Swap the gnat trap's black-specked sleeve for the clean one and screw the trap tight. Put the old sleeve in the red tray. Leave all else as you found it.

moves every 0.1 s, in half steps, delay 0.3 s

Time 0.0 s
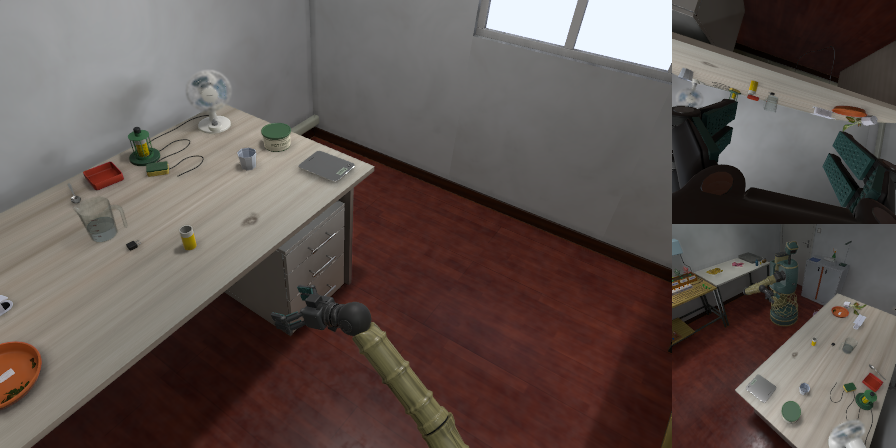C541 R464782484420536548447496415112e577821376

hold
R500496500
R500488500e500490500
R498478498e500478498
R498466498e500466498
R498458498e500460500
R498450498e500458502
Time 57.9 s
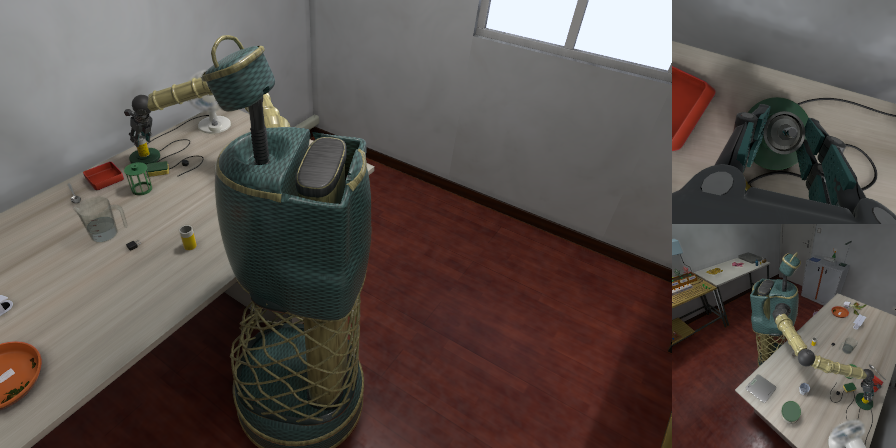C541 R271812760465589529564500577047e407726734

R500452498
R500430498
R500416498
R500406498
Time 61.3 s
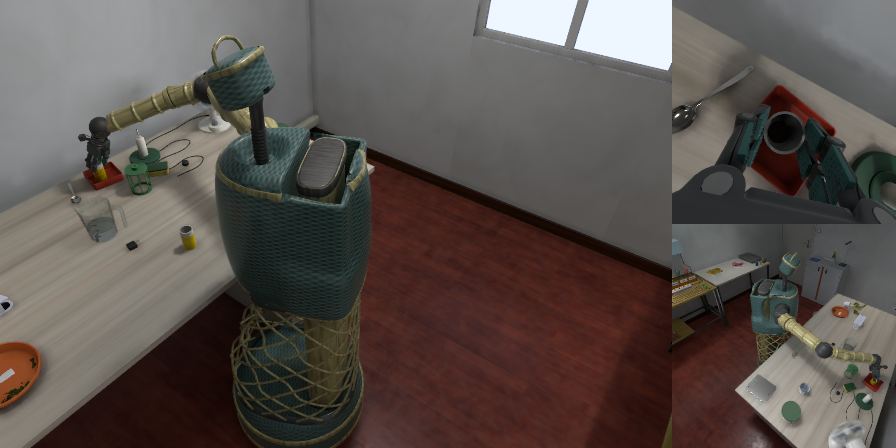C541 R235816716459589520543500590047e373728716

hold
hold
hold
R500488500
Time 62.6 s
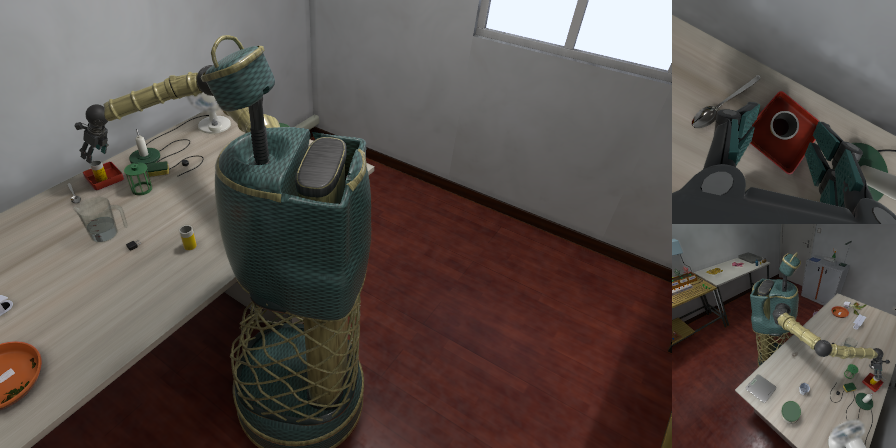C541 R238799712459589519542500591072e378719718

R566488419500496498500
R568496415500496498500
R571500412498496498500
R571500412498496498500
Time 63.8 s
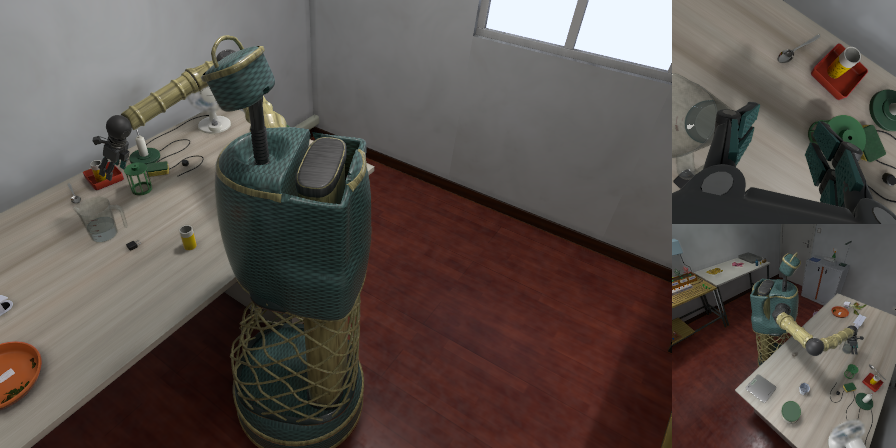C541 R281788661460590515534500594071e395707726

R571500412498496498500
R571500412498496498500e475488483
R571502412498496498500e469490478
R568504415498496498500e463486472
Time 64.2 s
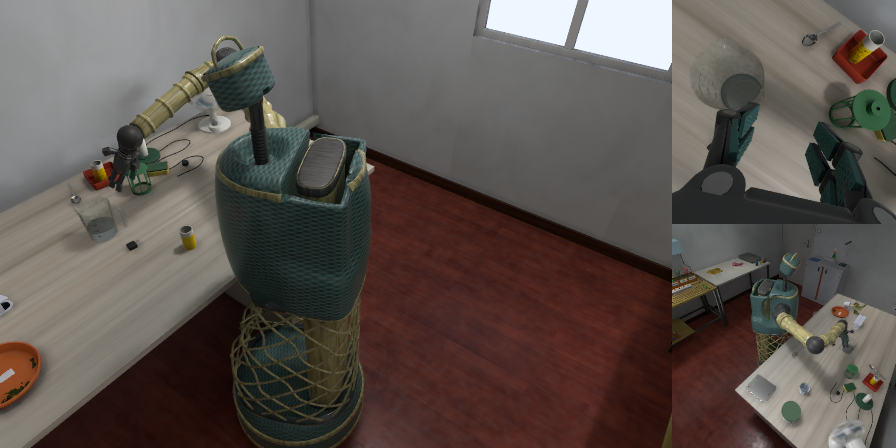C541 R296788643460590514531500595072e394705724

R562500423500496498500e463486474
R554500433500496498500e463486472
R539502452498496498500
R524500471
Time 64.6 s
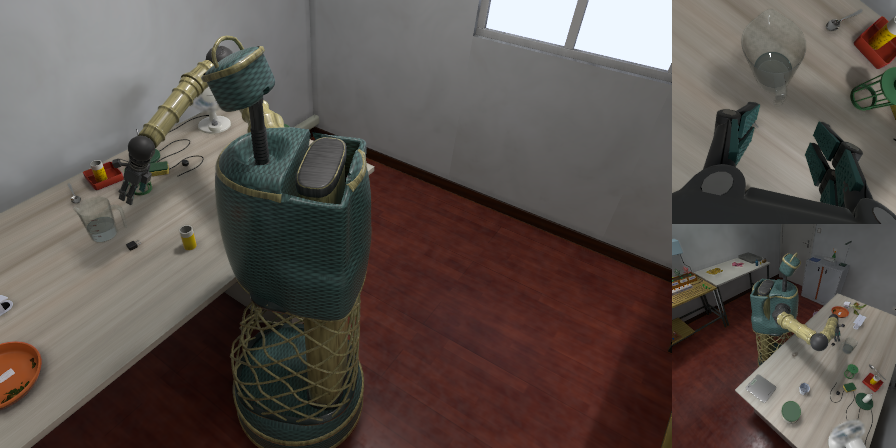C541 R311788624460591512528500596072e387701720

R511500487
hold
hold
hold
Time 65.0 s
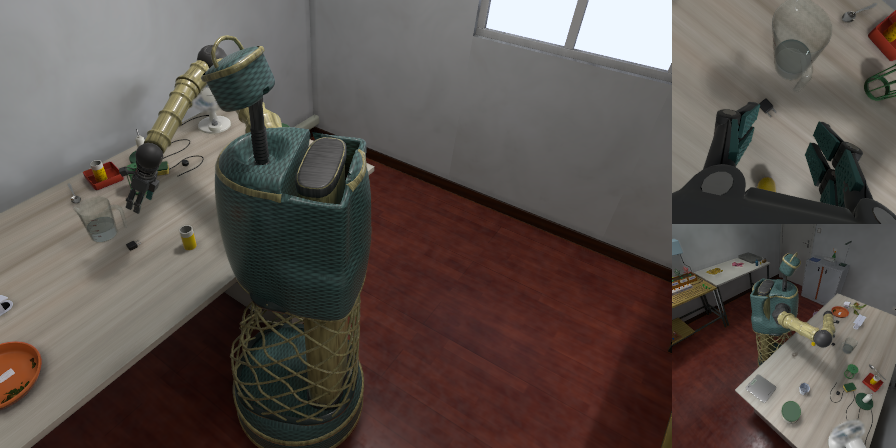C541 R321788613460591511526500597072e381699715

hold
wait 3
R500500500
hold
hold
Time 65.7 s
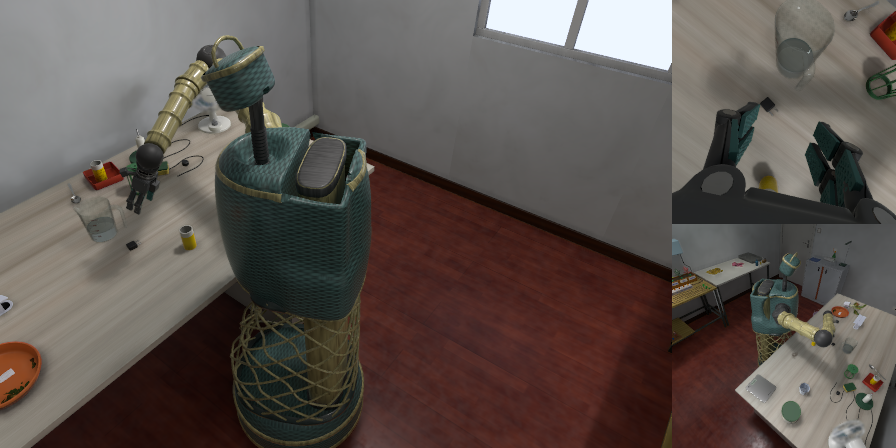C541 R321788613460591511526500597071e381699715

B496500500
B485500500
B470500500
B457500500
B449500500
B446500500
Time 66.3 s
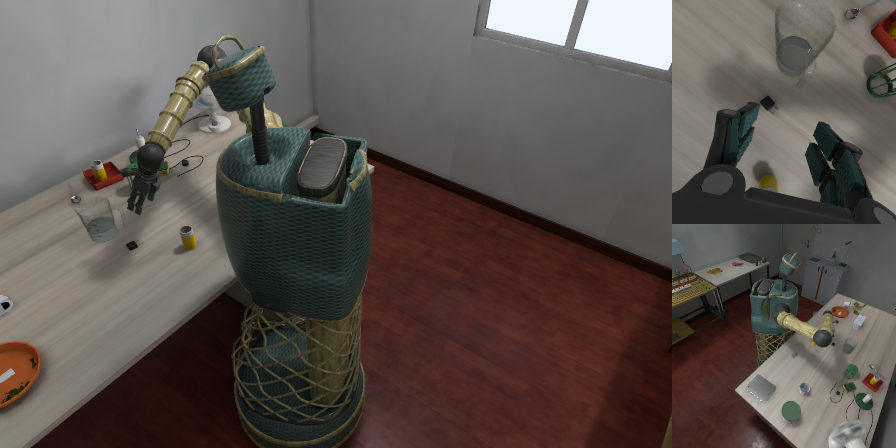C541 R322789612461591510526500597072e384699714

B450500500
B459500499
B472500499
B487500500
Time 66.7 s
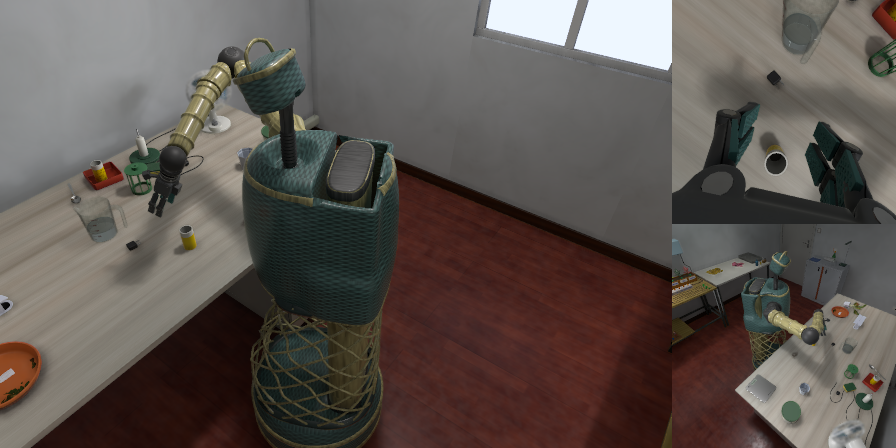C541 R344788608460591511526500597071e405699710

hold
hold
hold
R502498498
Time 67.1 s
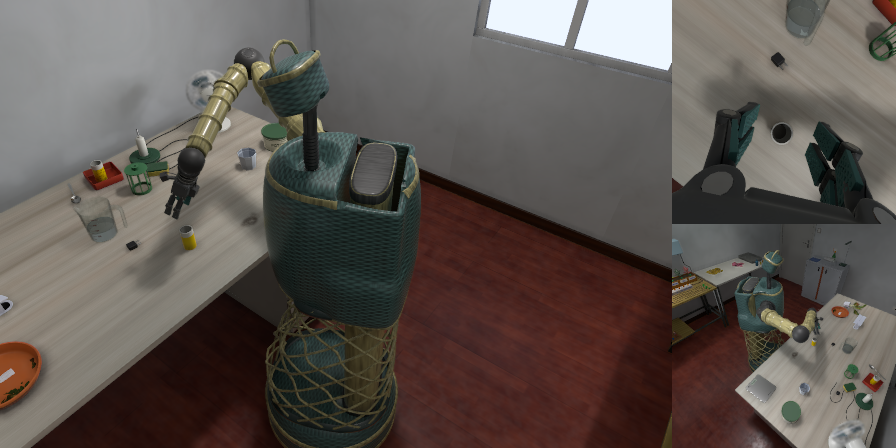C541 R357788605460591511526500597071e417699707

hold
hold
hold
hold
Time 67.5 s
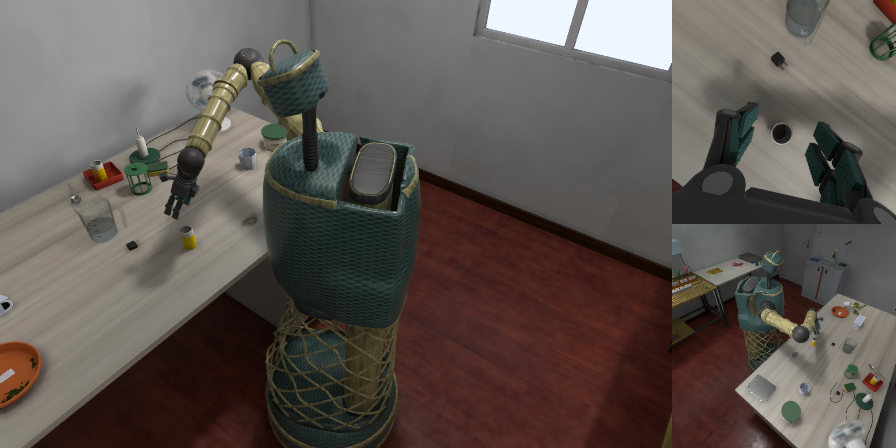C541 R357788605460591511526500597072e417699707

R502512500
R506530504
R510546509
R512556509
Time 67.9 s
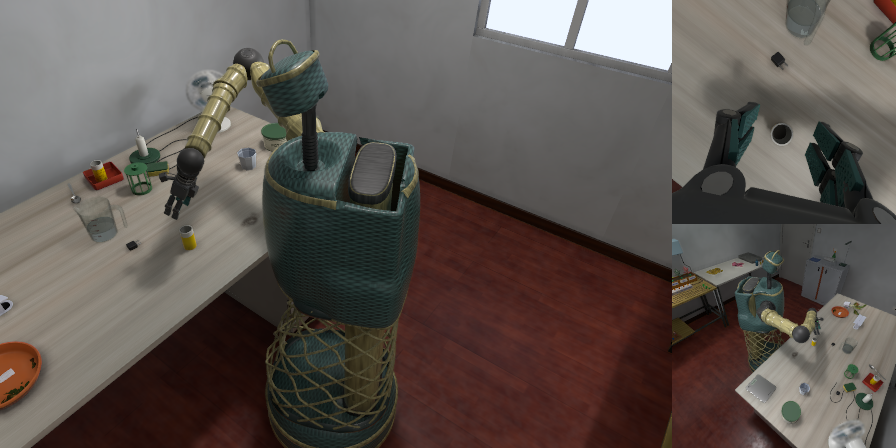C541 R356788605460591511526500597072e417699707

R510548507e494532506
R506534504e496526506
R504518502
hold
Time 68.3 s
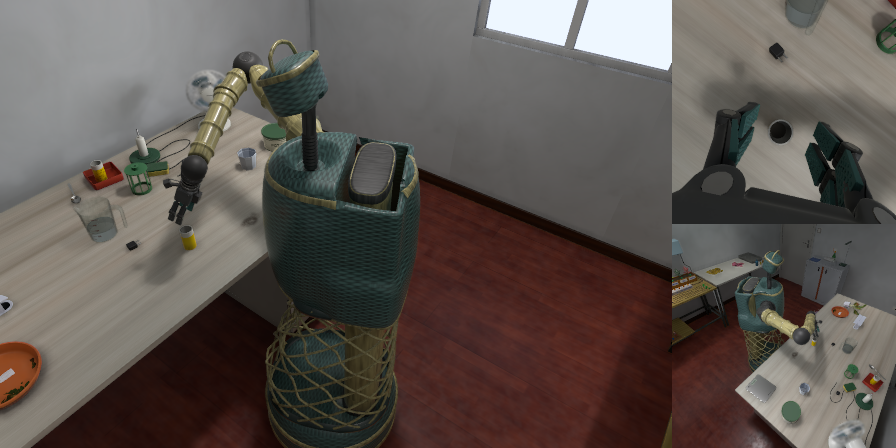C541 R358797607460591511526500597071e416704708

hold
hold
R500514500
R500530500500500498497
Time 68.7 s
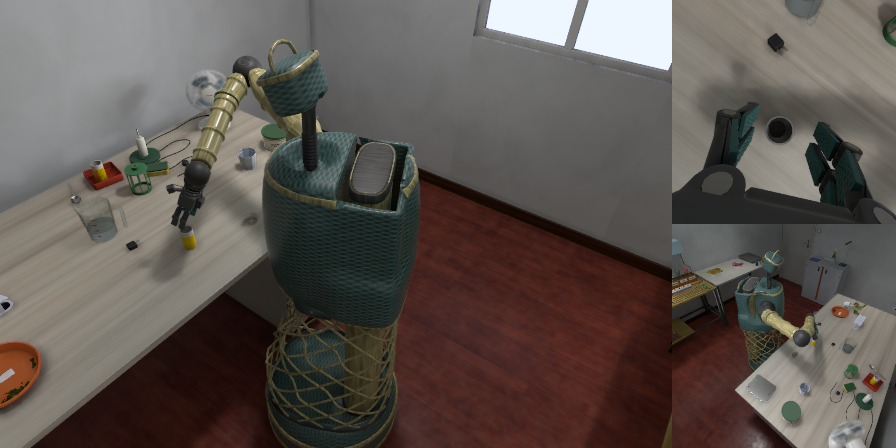C541 R359802607460591511526500597072e415707709

R500544498
R500550498
R500544500e486532497
R500532500
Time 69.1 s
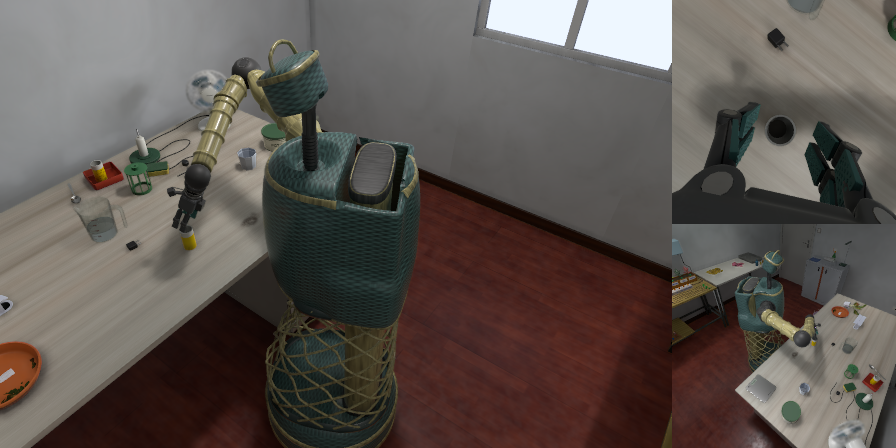C541 R359807607461592511526500597068e414709709

R502524500
R500516498
R500508498
hold
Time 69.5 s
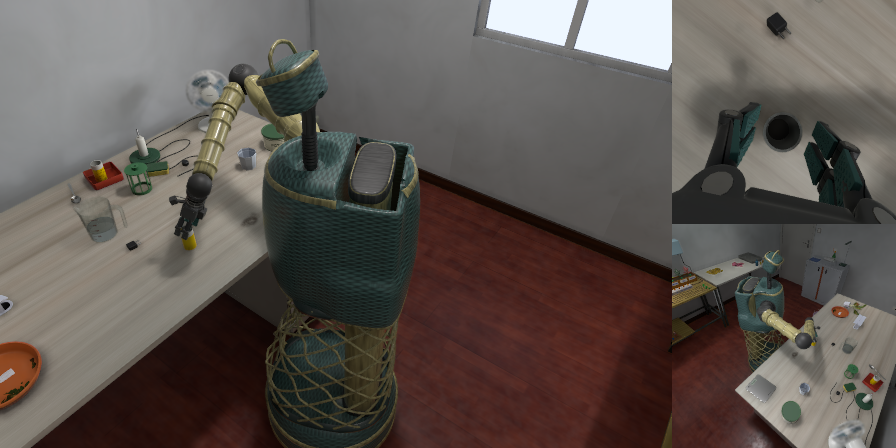C541 R359816607461592511526500597069e411714708

hold
R500500500500500500477
hold
hold
hold
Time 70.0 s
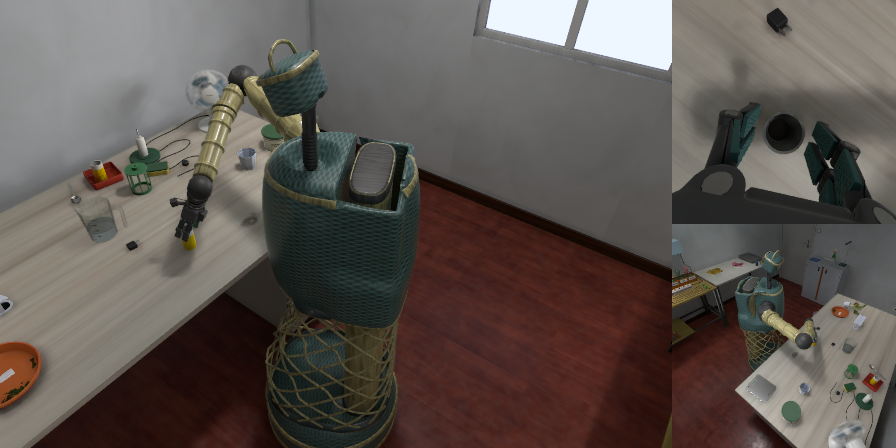C541 R359817607461592511526500597069e410716708

hold
R500498498
hold
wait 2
R500492500
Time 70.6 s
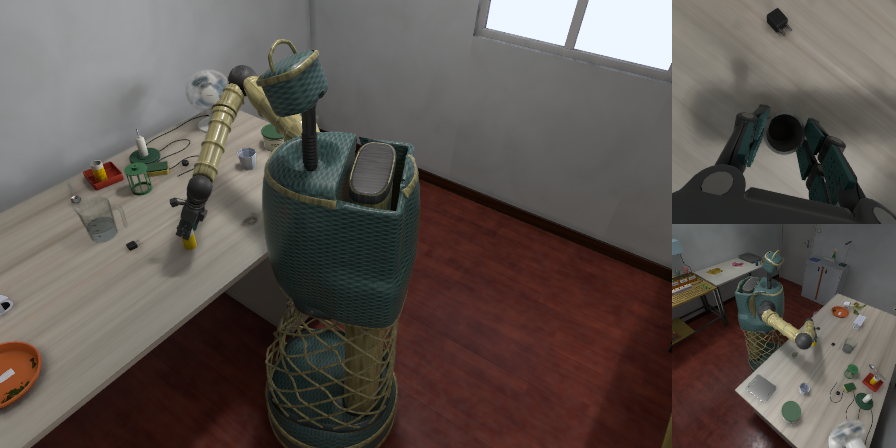C541 R359817607461592511526500597047e410716708

R500482500
R502462498
R502440498e520468505
R500416502e530460508
R498402506e538446510
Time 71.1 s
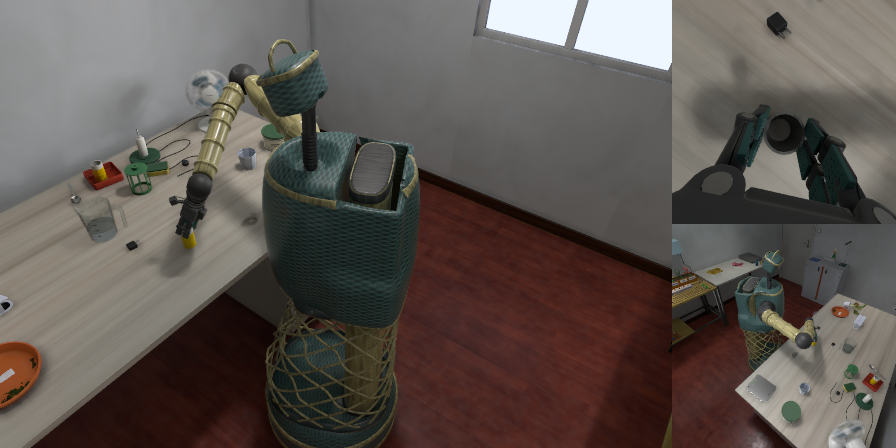C541 R359814607461592511526500597047e411714708

R493398516500502500500e545444512
R489402525e555454519
R482406543500504500500e563466523
R477414559500506500500e569478530
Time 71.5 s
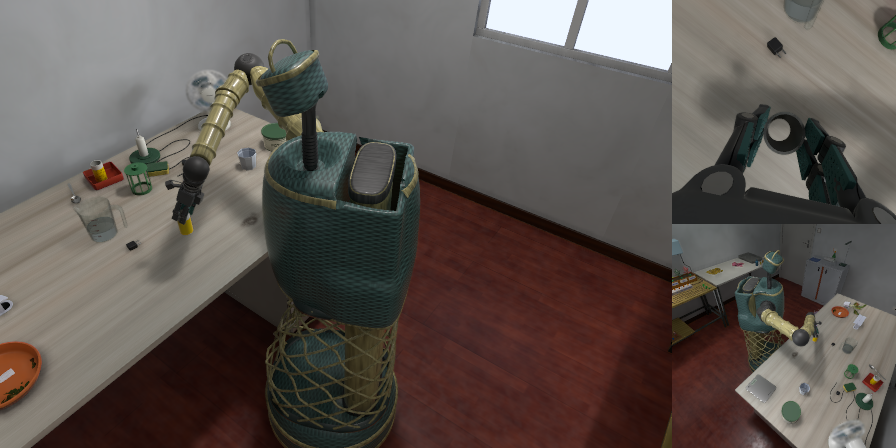C541 R359795608461591510526500596047e417705709

R474432569500506500500e566492531
R470450579502506500500e560506531
R465470588502508500500
R463486598500508500500
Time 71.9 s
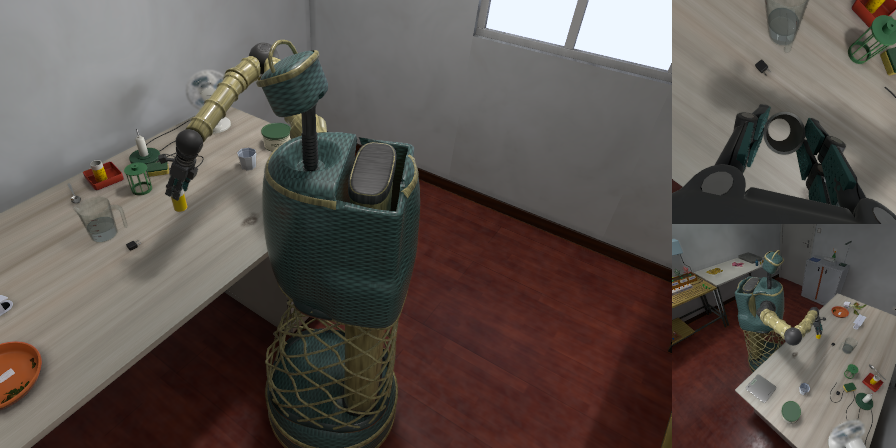C541 R355776619461592511529501596047e431697715

R463494602500508500500
R461496602502510500500
R461500602502510500500
R461500602502508500500e533528518
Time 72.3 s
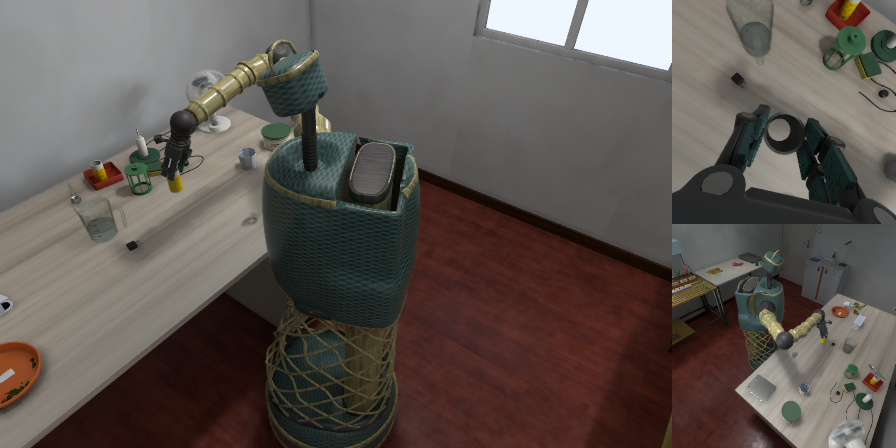C541 R346770642463592513535501594047e447701723

R461500602502508500500e527526515
R461500602500510500500e521520511
R461498602502510500500
R461500602502510502500
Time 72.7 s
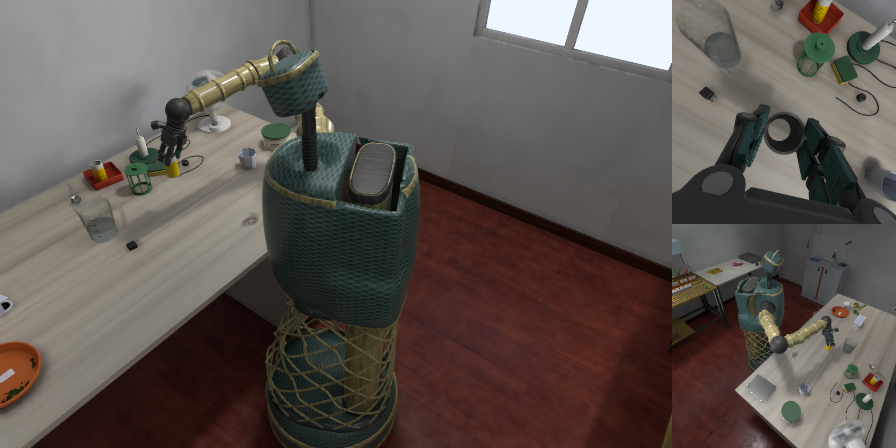C541 R339770662464592516540500592047e453705726

R461500602502510502500
R461498602502508500500
R461498600502508500500
R461500600502510502500
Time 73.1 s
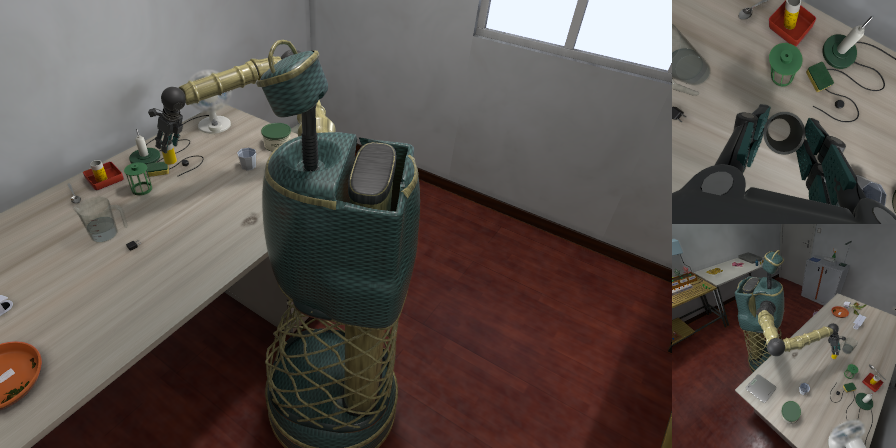C541 R330770685465592518547500588047e458709728

R461500600502510502500e488510499
R461498602502508500500e484512499
R459498602502508500500e478504495
R459498600502508502500
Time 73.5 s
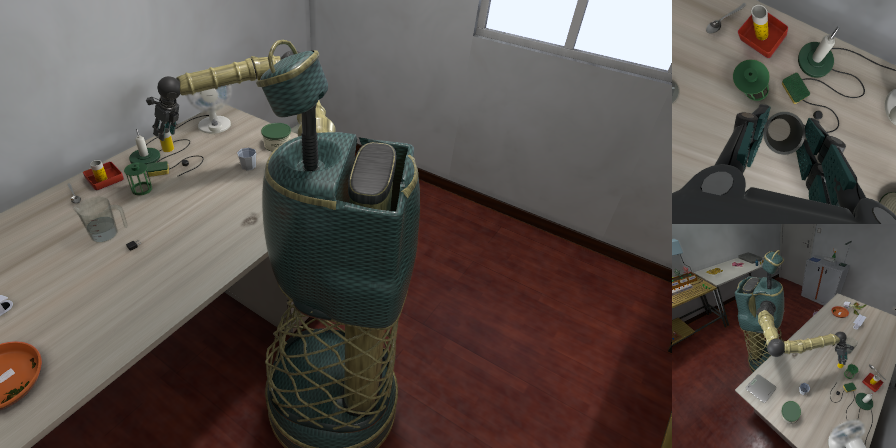C541 R322770708466592520553500585047e457710729

R459498598502510502500
R461498598502510502500
R463500590502508502500
R468498576504506502500
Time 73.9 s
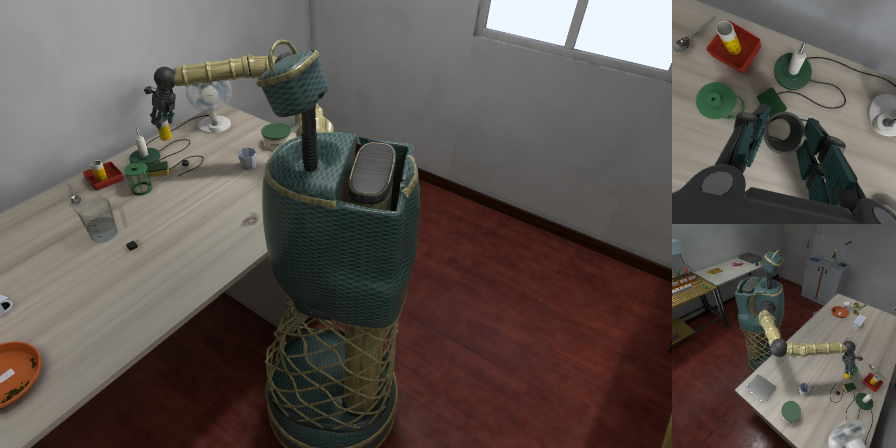C541 R313770732468592522558500582047e453711728

R475498551504504502500
R484496529
R491496512502502500500
hold
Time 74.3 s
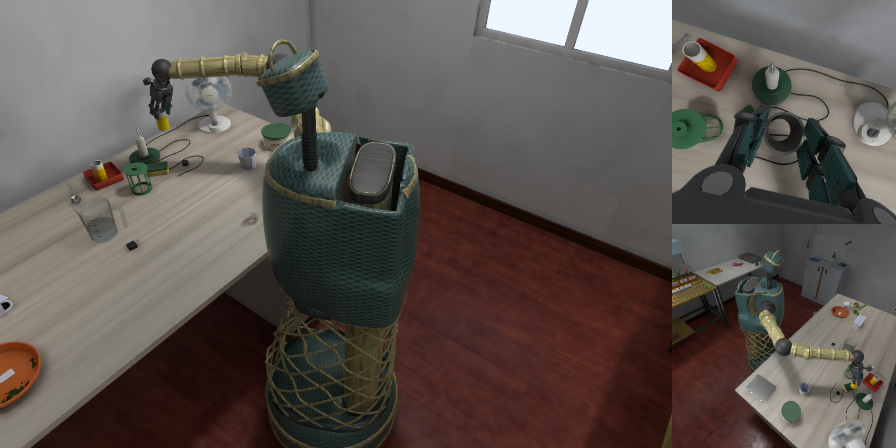C541 R306770751469592525562500578047e445712725

hold
hold
hold
hold
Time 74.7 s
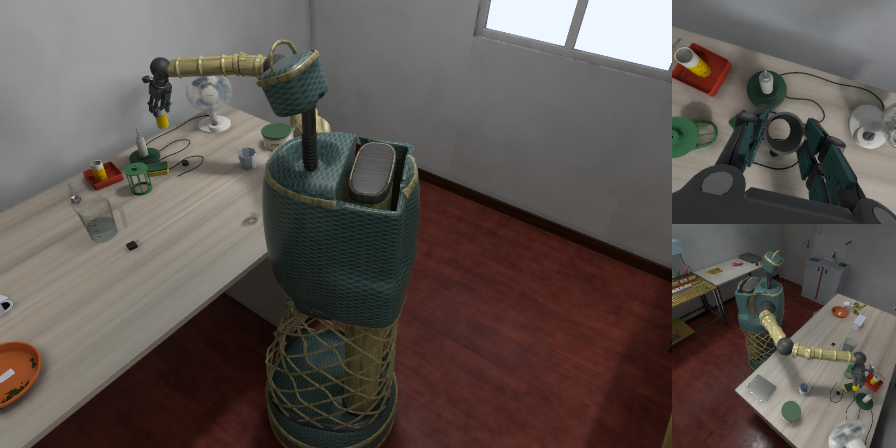C541 R305770754469592526563500578047e442711724

hold
hold
R502496498
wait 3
B504500500
B515500500
